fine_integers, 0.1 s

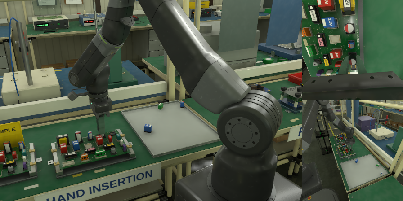R 573 159 58, 0 0 -100, 99 -16 0, 20. Camera -296 487 588, 77 -48 -42, -53 -84 -1
57259,15922,5793,-23929,-20323,-75,2030

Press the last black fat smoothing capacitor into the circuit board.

57322,15939,6283,-23939,-20331,83,3531
